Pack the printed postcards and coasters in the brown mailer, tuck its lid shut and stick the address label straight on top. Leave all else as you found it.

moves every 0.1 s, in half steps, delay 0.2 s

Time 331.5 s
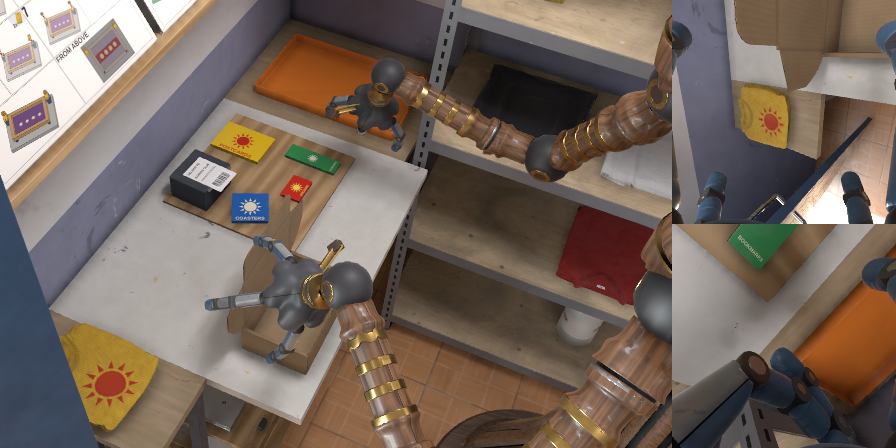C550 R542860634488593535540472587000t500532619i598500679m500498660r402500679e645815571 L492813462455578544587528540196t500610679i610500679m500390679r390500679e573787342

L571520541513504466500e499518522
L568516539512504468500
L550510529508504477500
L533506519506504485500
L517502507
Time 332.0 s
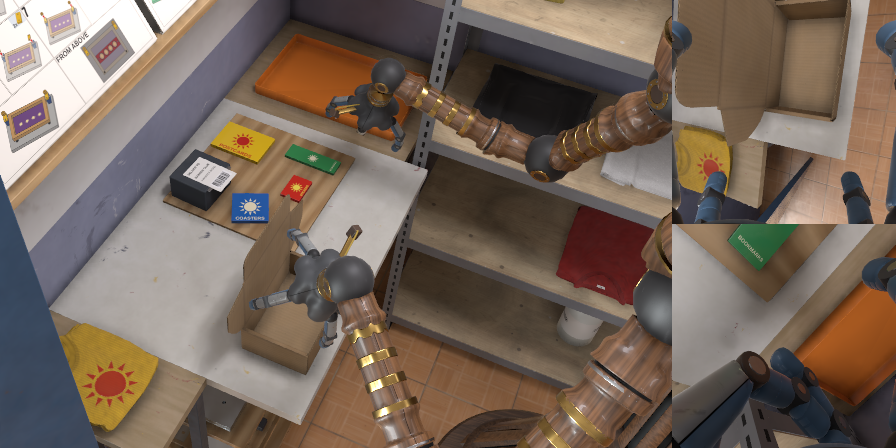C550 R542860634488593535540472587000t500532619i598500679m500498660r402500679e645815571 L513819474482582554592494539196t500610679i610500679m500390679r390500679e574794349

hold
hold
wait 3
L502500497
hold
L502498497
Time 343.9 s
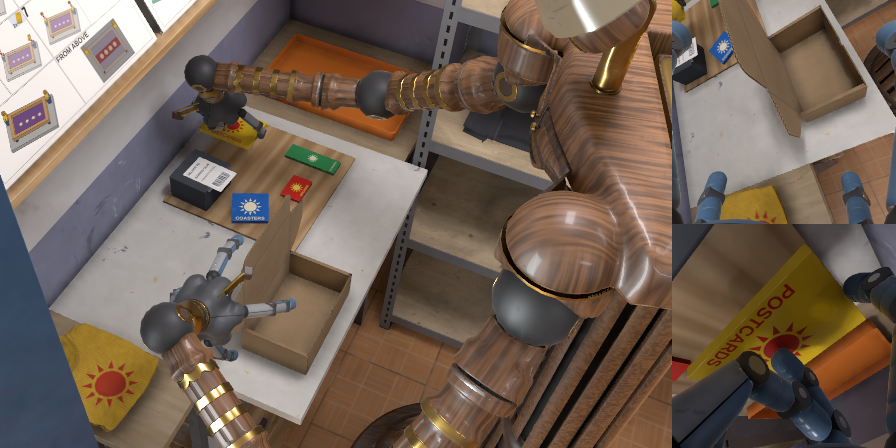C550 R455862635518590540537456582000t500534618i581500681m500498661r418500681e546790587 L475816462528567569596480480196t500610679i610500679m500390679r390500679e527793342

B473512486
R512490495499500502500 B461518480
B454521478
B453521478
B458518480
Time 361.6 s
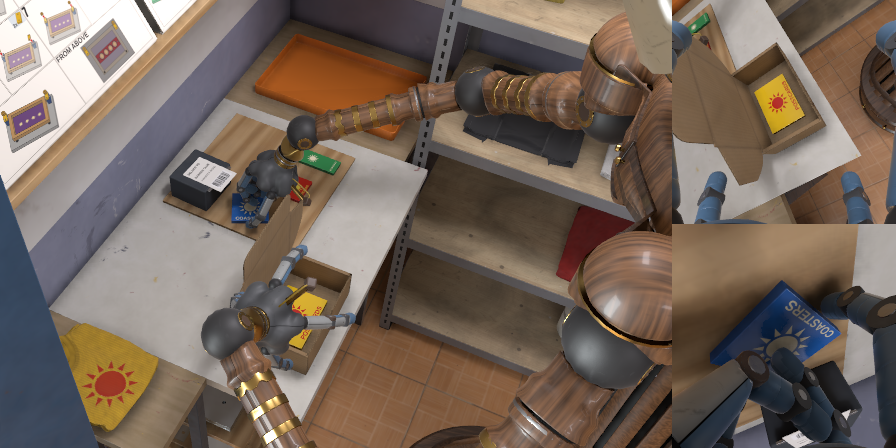C550 R472887586456590497410456493000t500534617i557500684m500498660r443500684e601784588 L503816459535567566593480470196t500610679i610500679m500390679r390500679e543793334

Ri495499501r505499501
Rt500501504i495498501r505499501
Rr505499501
R501502498i495497501
R501500498
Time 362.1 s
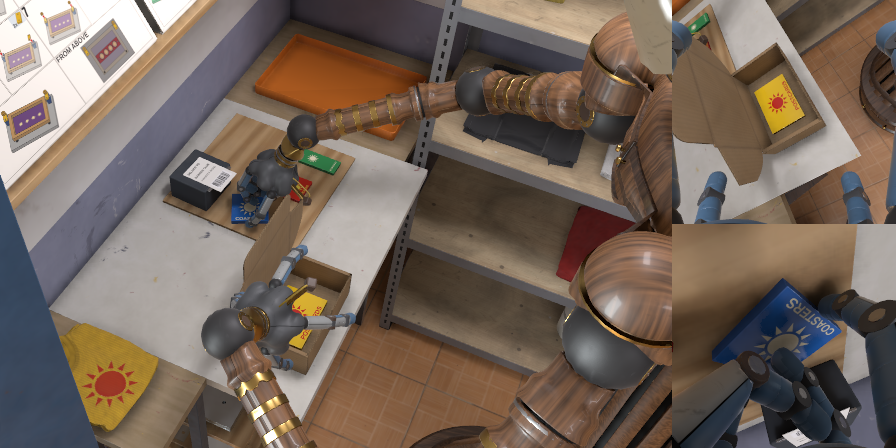C550 R472886586456590497410456493000t500534617i556500686m500498660r444500686e601784588 L503816459535567566593480470196t500610679i610500679m500390679r390500679e543793334

Ri495500501m500493496r505500501
R501498498i495500501
R502496497t500500505i495501501
R502494497
R505488496i493501500
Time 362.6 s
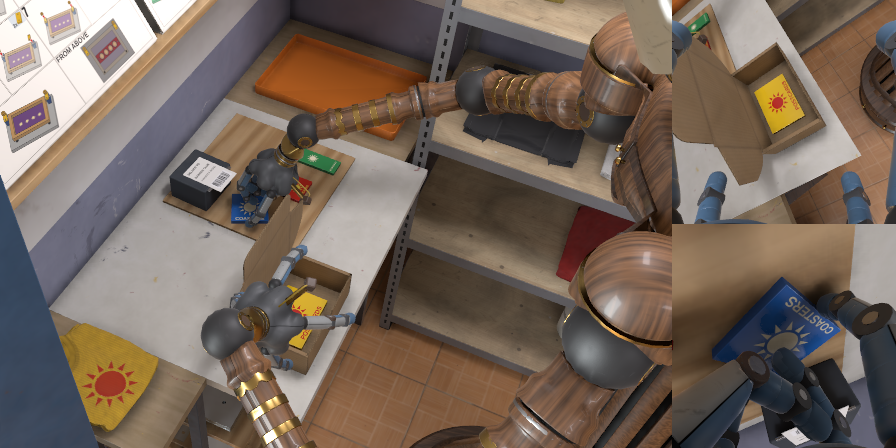C550 R472886586456590497410456493000t500534618i555500688m500499661r444500688e601784589 L503816459535567566593480470196t500610679i610500679m500390679r390500679e543793334

R511480493i492501500
R523464488e518488517
R534448485e530482524
R543426481i493500499e541478528
R546414476e545474530
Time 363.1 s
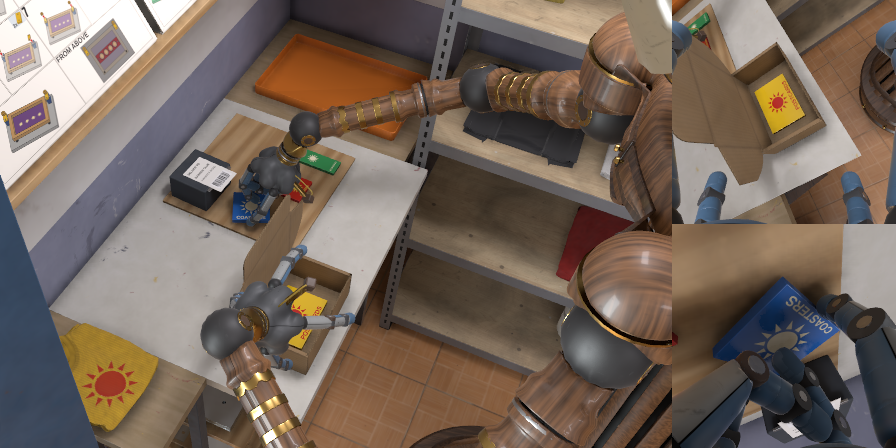C550 R475880584456590497410456493000t500534617i554501690m500499661r444500688e607781593 L503816459535567566593480470196t500610679i610500679m500390679r390500679e543793334

R540426479e533476526
R530446485
R515472490
R504490498
hold
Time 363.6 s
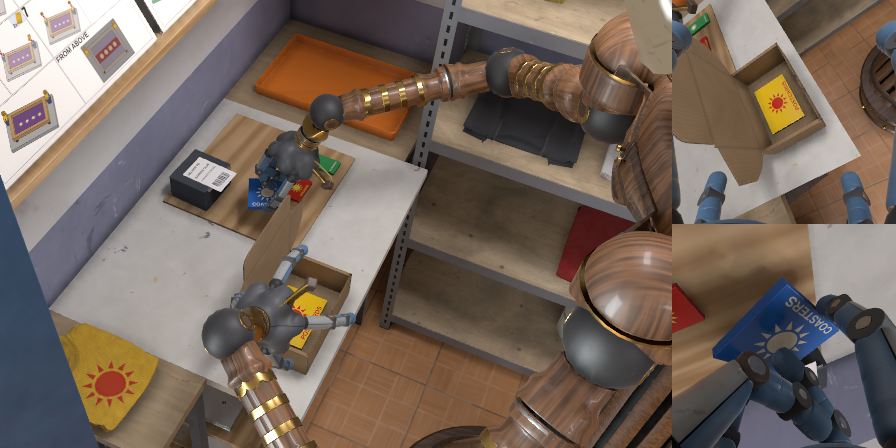C550 R485863579456590497411456493000t500534617i554501689m500499662r444500688e617777598 L504816459535567566593480470196t500610679i610500679m500390679r390500679e543793334

hold
R511496502500506500500
R519496506500512500500
R532496512499522497500
R543496518499530497500
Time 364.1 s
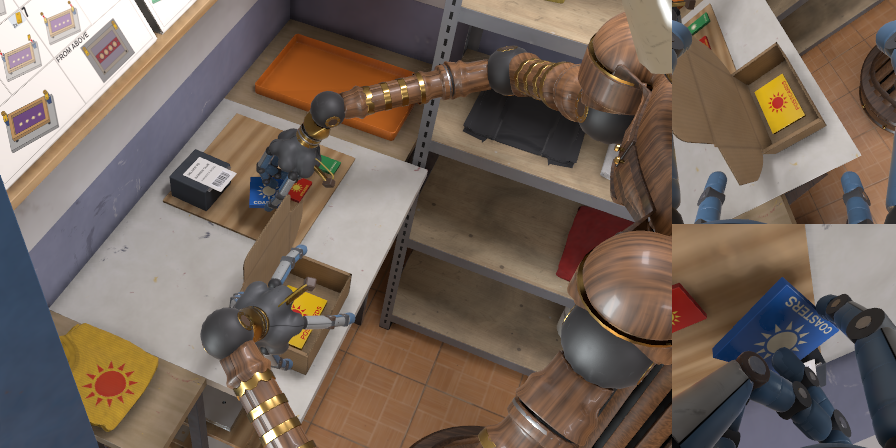C550 R486862580456590498410456495000t500534618i554501689m500499662r444500688e618777599 L503816459535567566593480470196t500610679i610500679m500390679r390500679e543793334

R548496521499534497500
R551496520500536496500e533518491
R559496511500538496500e534520489
R566496501500538496500e541526484
R577496491500538496500e546530480
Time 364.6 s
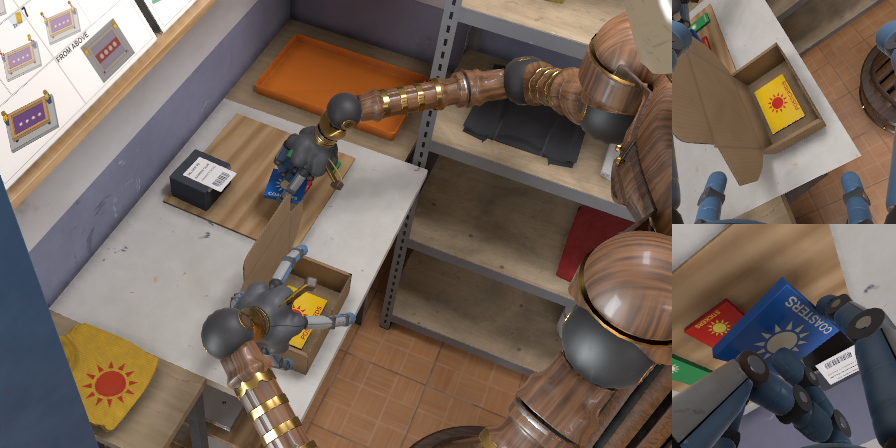C550 R499861585460591510412459524000t500534617i554501689m500499662r444500688e631783596 L503816459535567566593480470196t500610679i610500679m500390679r390500679e543792334

R583496481498538496500e548532477
R582496469498534496500e545534473
R578496457499530495500e538532471
R566496437499524495500e523530472
R556496419499518495500e510532471
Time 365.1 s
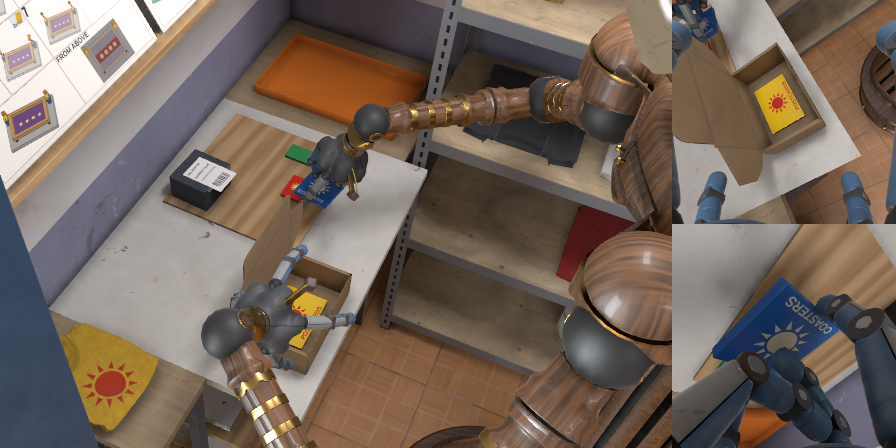C550 R518860582467592520423461551000t500534617i554501689m500499662r444500688e643790591 L503816459535567566593480470196t500610679i610500679m500390679r390500679e543793334

R548496405499514495500e499534469
R542496399499510495500e490532469
R525498397499502495500e475530472
R505498395499494497500e457528475
R486500393499488497500
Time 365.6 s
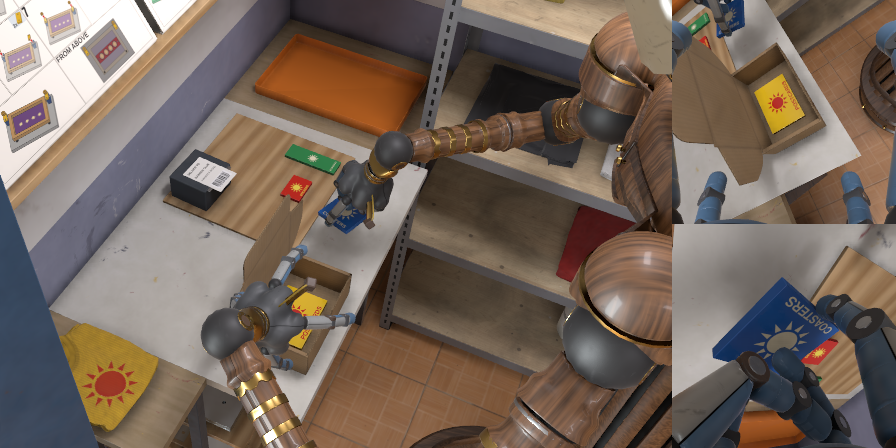C550 R533859560474594523432465564000t500534618i554501689m500499662r444500688e649799582 L503816459535567566593480470196t500610679i610500679m500390679r390500679e543792334

R473500395499482497500
R467502396499480497500
R466500398498480499500
R458498400499480502500
R453500406501480503500
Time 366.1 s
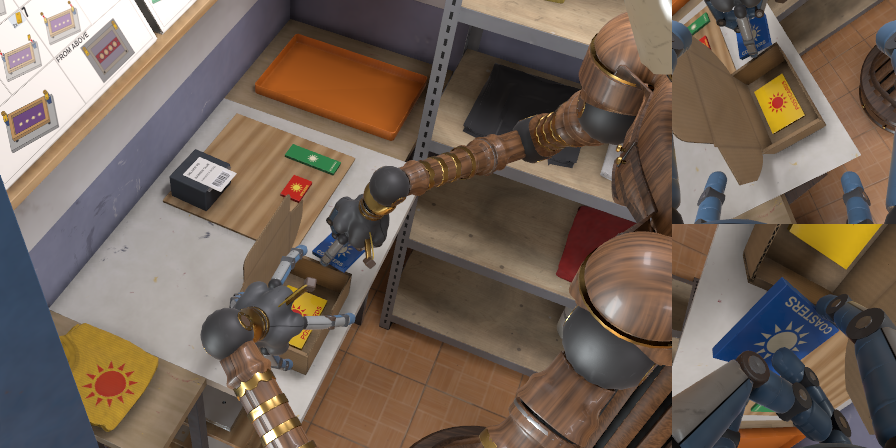C550 R527860529473594519422467554000t500534618i554501689m500499662r444500688e629808573 L503816459535567566593480470196t500610679i610500679m500390679r390500679e543792334

R449500413501480503500e424512463
R448498422500480504500e429506466
R459498442500484504500e448504475
R475498463500490504500e468502484
R490498485
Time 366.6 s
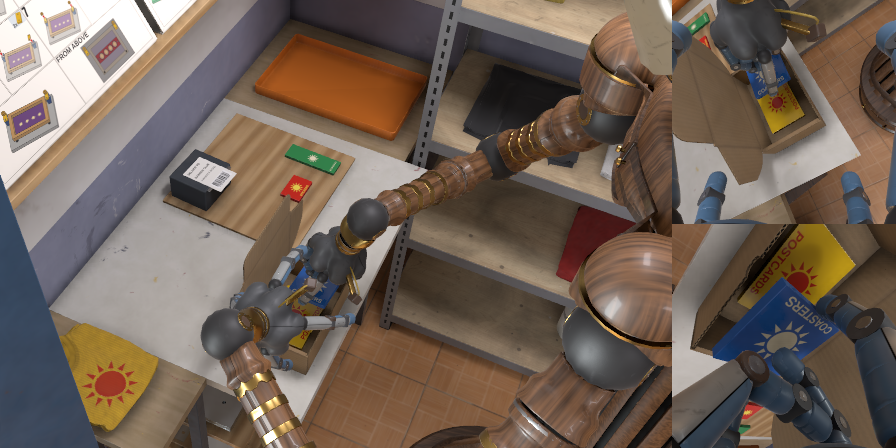C550 R514860506469594515415466540000t500534617i554501689m500499662r444500688e613811564 L503816458535567566593480470196t500610679i610500679m500390679r390500679e543792334

hold
R503498502
hold
R502498501
hold
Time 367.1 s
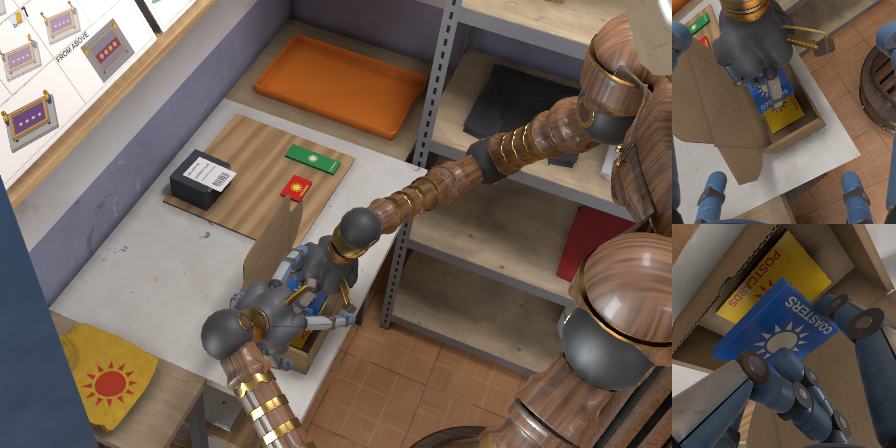C550 R510860501467594514414465536000t500534617i554501689m500499662r444500688e609811562 L503816459535567566593480470196t500610679i610500679m500390679r390500679e543793334

R502498501
R501500503
hold
hold
hold
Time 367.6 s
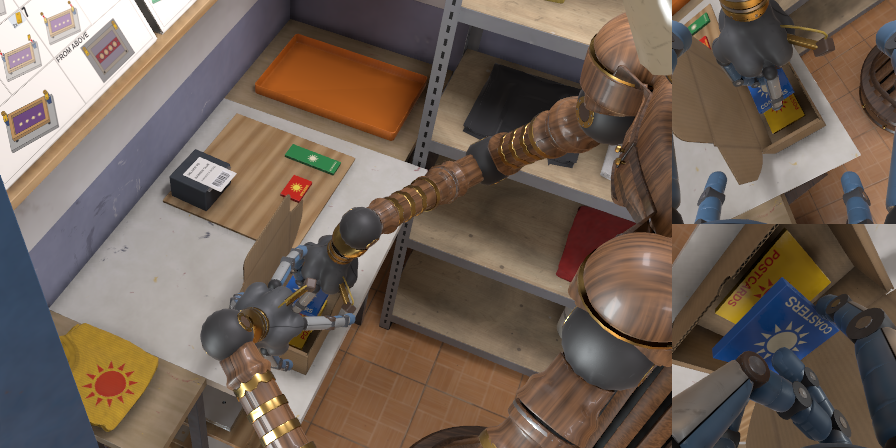C550 R510860502467594513414465536000t500534618i554501689m500499662r444500688e609811562 L503816458535567566593480470196t500610679i610500679m500390679r390500679e543793334

hold
R498510503
R493526505499500497500
R484550507498500492500
R479566509496500491500
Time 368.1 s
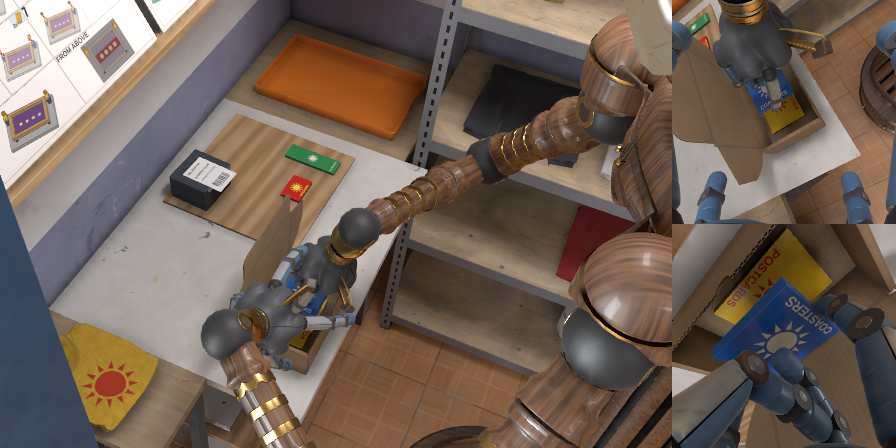C550 R509863502468594513413465536000t500534618i554501689m500499662r444500688e609812562 L503816458535567566593480470196t500610679i610500679m500390679r390500679e543793334

R482566508495500493500
R489558507e491500492
R494544506498500499500e493500496
R498530503
R500518500
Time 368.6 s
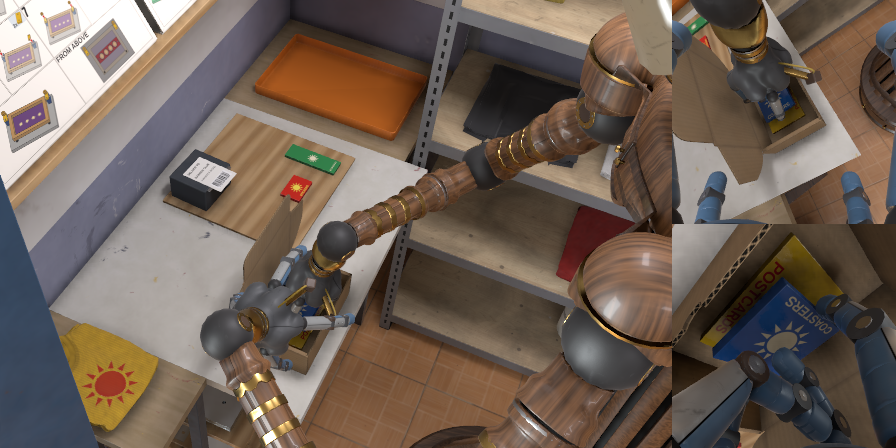C550 R504880504475596511411472537000t500534617i554501689m500499662r444500688e607813558 L503816458535567566593480470196t500610679i610500679m500390679r390500679e543792334

R502510501
R503504499
hold
hold
hold
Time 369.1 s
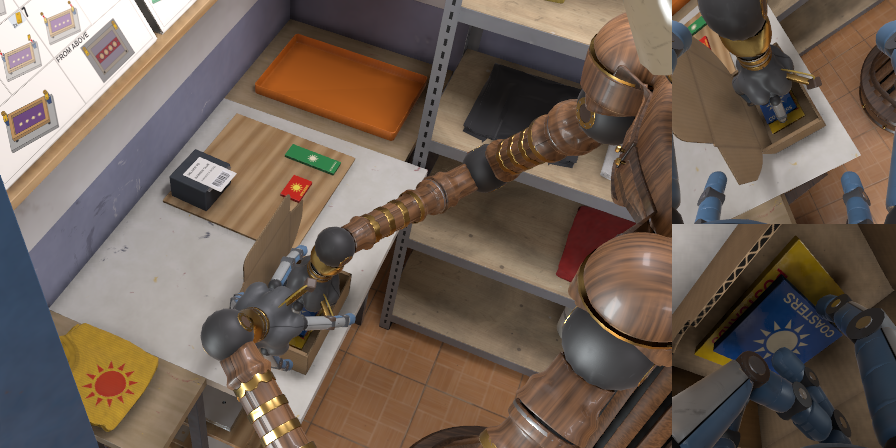C550 R504883504474596510411472537000t500534618i554501689m500499662r444500688e607813558 L503816458535567566593480470196t500610679i610500679m500390679r390500679e543793334

Ri505500499r495500499
Ri505499499
Ri505499499r495500499
Ri505499498r495500498
R502500501i505500499r495500499
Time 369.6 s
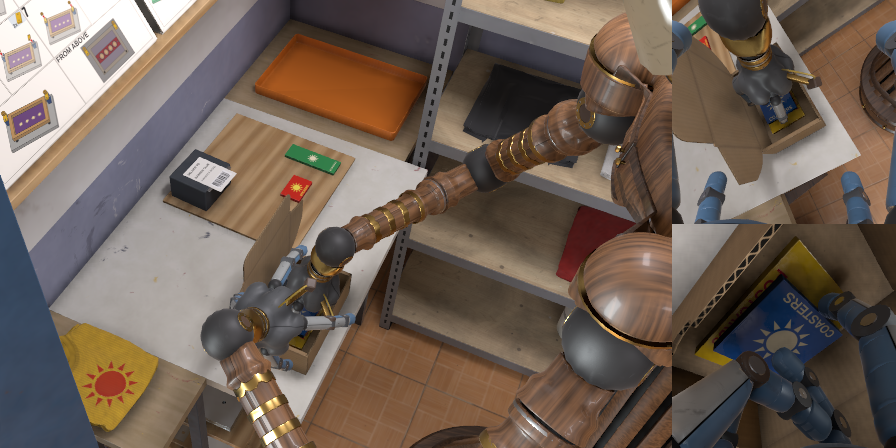C550 R504883504474596510411472537000t500534618i557500689m500499662r440500688e607813558 L503816458535567566593480470196t500610679i610500679m500390679r390500679e543793334

Ri505500498r495500498
Ri505500498r495500498
Ri505500498r495500498
Ri505500498r495500498
Ri505500498r495500498
